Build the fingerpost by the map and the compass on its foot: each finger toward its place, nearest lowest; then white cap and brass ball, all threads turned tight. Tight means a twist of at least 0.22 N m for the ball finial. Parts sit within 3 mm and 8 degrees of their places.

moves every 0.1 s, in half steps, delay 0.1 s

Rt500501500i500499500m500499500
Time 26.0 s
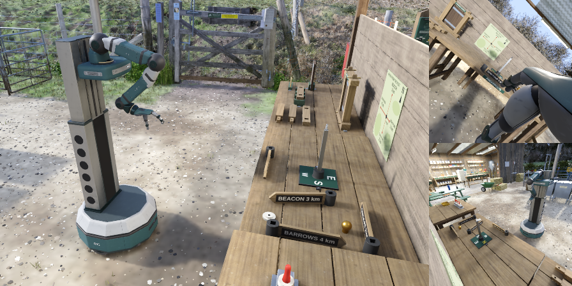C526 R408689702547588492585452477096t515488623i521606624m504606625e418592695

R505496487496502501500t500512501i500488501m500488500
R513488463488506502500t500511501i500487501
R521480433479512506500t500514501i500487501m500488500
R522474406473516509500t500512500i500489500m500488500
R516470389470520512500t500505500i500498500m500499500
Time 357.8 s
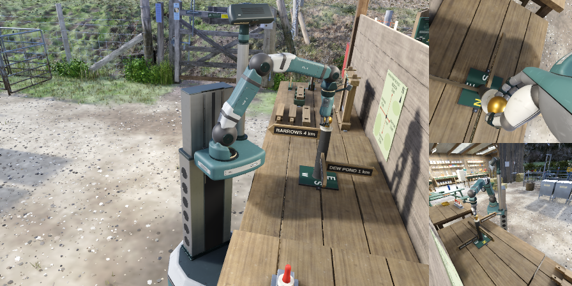C526 R641645619542580543445560443032t517523624i521569625m504572625e548572591

R493500505500548500500
R497500505500522500500t498513497
hold
hold
R498500502500496498500t498509498i499494498m500496499
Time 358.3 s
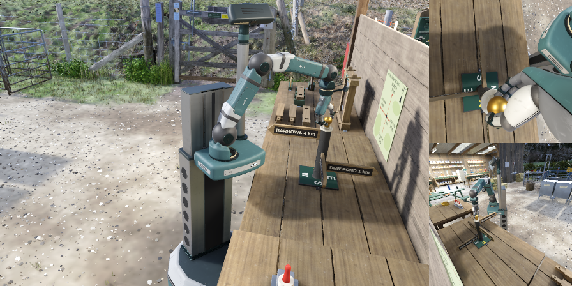C526 R640645619552580529430560462032t517523624i522569625m504572625e547572592

R498500502500492498500t499503500i500498500m500499500
R498500502500486498500t500499500i500501500m500501500
R500500502500480498500t500497500i500503500m500504500
R502500500500464500500t499495500i500505500m500506500
R504500497500444500500t498495500i499507500
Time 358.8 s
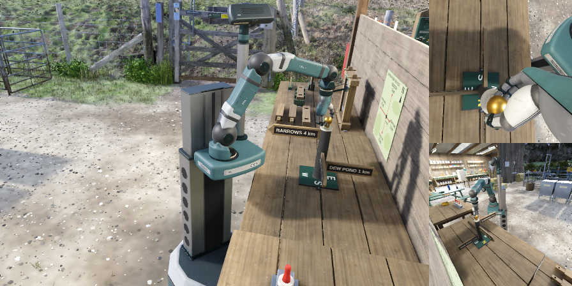C526 R640645619549580535435560454037t517520624i522572625m504574625e547571592

R507500495500418500500i499506500m500502500
R509500496500398500500i499503500
R512500500500388500500
R513500502500386498500
R511500504500384498500
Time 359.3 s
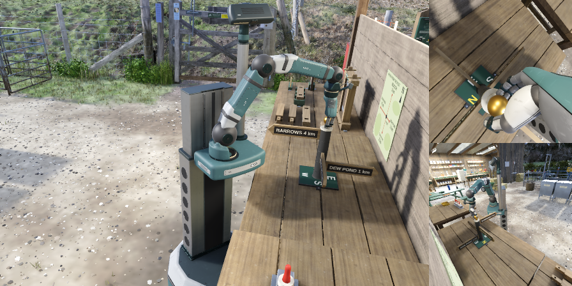C526 R641645620507580560489560421046t516516624i521578625m504577625e550573591

R509498506500384500500
R508498509500384500500
R506500509500384500500
R504500509500386500500
R500500512500386500500
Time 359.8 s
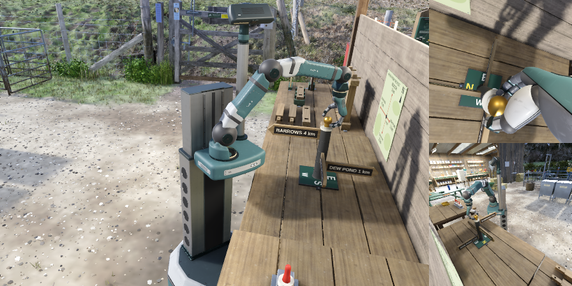C526 R641645620452580537563560451046t516516624i521578626m504577625e558578592

R498500513500384500500
R496500511500384500500
R494500509500384500500
R492500510500386500500
R489498508500384500500
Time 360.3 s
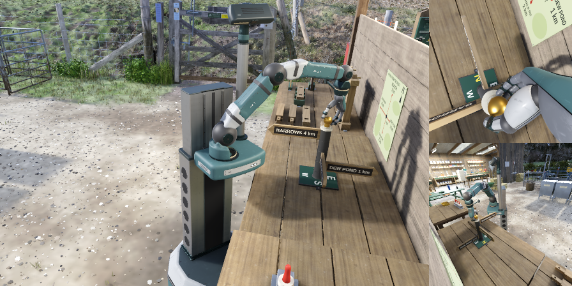C526 R640645621444580478574560529046t516516624i521578626m504577625e564583596

R489498506500384500500
R488500502500386500500
R488500500500386500500
R487500498500384500500
R489500496500384500500
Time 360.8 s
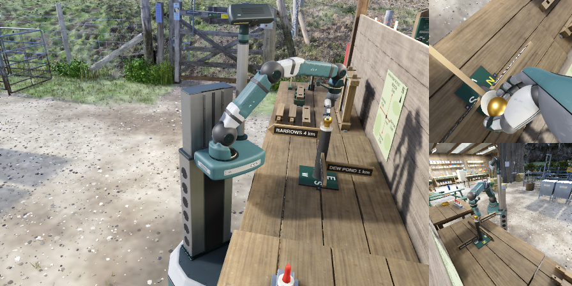C526 R639645621491580441512560579046t516516624i521578626m504577625e561581599

R490500492500386500500
R490498490500384500500
R492498489500384500500
R494500491500386500500
R498500488500386500500
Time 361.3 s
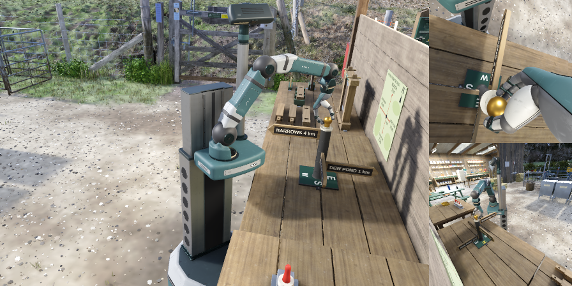C526 R639645620547580462438560551046t516516624i521578626m504577625e553575597

R500500488500388500500
R500500490500410500500
R503500493500438500500
R502498498500468500500
R500500500
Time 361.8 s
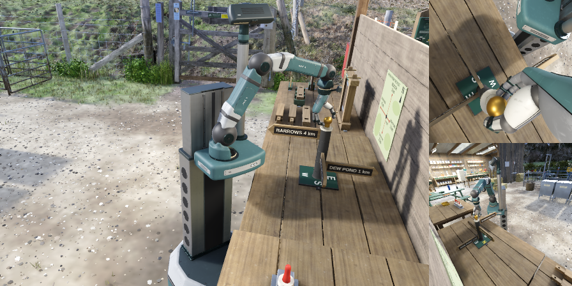C526 R640645619560579506421561492046t516516624i521578626m504577625e548572594

R500500500500498502500
hold
R500500500500500500500
Rt499506500i500495500m500496501
hold
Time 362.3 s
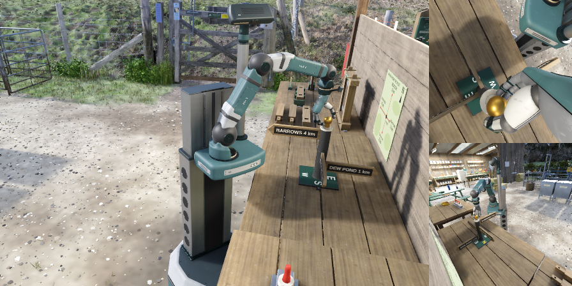C526 R640645619560580507421560490046t516516624i521577626m504577625e548572594

Ri500495500m500495500
Rt500499500i500495500m500494500
Rt500506499i500496499m500498499
Rt501516497i500491498m500497499
R500500500500504500500t502525493i500487496m500495497
R498500502500522500500t502522494
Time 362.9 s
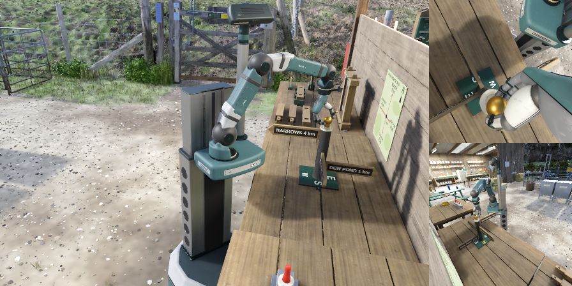C526 R640645619560580507421560491034t515521624i521570625m504571625e548572594

R497500505500548500500t502520495i499488497m500493498
R498500509500578500500t502521495i499488497
R498500511500602500500t502520495
R500500512500616500500t502517496i499491498m500495499
R502500512500618500500
